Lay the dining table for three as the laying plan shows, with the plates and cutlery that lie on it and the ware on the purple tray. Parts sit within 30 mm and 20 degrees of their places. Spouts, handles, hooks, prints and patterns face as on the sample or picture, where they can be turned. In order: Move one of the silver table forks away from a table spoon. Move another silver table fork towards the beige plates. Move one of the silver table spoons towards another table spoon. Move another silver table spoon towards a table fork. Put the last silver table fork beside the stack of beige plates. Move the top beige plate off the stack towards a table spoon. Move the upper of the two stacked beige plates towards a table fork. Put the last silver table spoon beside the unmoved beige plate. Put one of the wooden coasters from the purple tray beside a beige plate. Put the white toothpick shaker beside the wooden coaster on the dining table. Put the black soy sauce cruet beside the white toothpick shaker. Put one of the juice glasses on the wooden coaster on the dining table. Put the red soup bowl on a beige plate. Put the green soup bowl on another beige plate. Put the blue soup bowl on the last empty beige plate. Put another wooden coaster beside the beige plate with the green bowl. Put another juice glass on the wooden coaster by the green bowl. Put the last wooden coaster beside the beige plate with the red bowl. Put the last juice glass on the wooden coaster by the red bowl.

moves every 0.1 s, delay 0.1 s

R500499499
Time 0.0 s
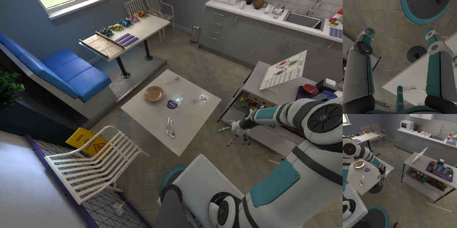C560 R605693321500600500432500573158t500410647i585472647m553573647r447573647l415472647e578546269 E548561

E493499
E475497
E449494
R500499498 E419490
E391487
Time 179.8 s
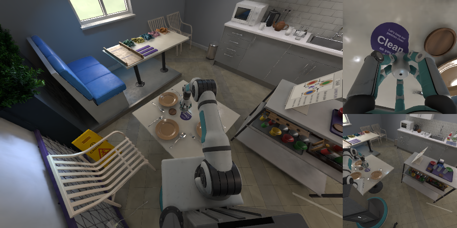C554 R530722429500600500473500596036t500475646i525492646m516522647r485521646l477492646e536593352 E495554

Rt501510495
Rt501510496
Rt501510496i484504492
Rt501510496m492487493r507492495l510503495
Rt501505498i492502497m496494497r504496498l505501498
Rt500500499i500500501m500500501r501500500l501500500
Rt500499500i501500500m501500500r500501500l499500500
R500500499m501500500
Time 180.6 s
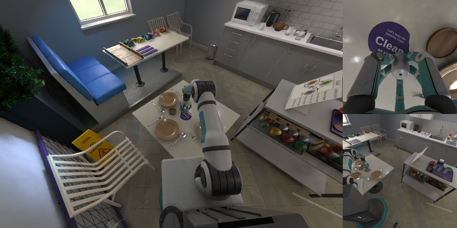C554 R530725430500600500473500596039t500474646i526491647m516523647r484522647l476492647e536595353 E495554

Rt500499499i500500499m500500499r500501499l499500499
Rt500499500i501499500m501501500r499501500l499499500
Rt500494500i505498500m503504500r497504500l495498500
R501499499t500491500i508497500m505507500r495507500l491497500
Ri506498500m504505500r496505500
Rt500496500m502502500l495499500
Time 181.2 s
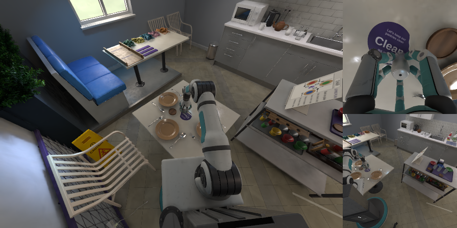C554 R530725429500600500473500596049t500468646i531490647m519527647r481526646l471490646e536595353 E495554

hold
hold
R501491499
R501480499
R501466499
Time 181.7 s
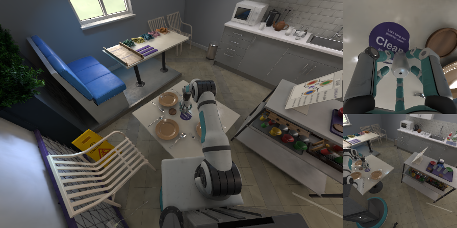C554 R530723429500600500473500596056t500464646i534489647m521529647r479529647l466489646e536594352 E495554

R501457499
R502451498
R503449496
R504448496
R504449496499501500500
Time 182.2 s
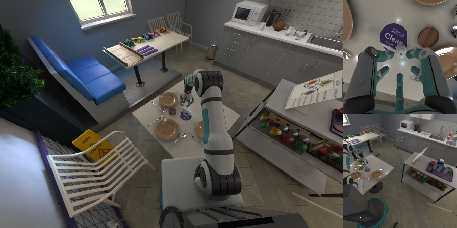C554 R531698429500600501473499596056t500464646i534489647m521529647r479529647l466489646e537578346 E495554

R505450494
R507450493500501500500
R511451489500502500500
R516455482500503500500
R523464475500504500500
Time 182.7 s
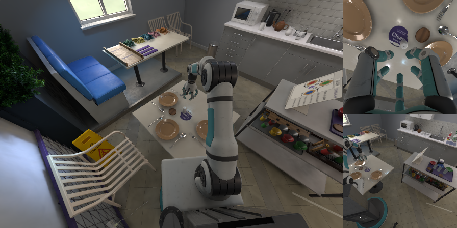C554 R534674425500600501475499597056t500464646i534489647m521529647r479529647l466489646e539562336 E495554

R529474469499505500500
R533484465499505500500
R535492464499506500500
R535498463500506500500
R534503462500506500500
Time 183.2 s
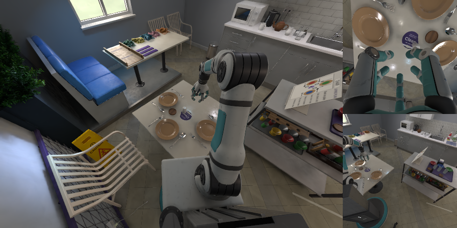C554 R550661409500600500484500599056t500464646i534489647m521529647r479529647l466489646e545547321 E495554

R532511465499506500500
R528521471499505500500
R520526479500503500500
R512524486500502499500
R506515492
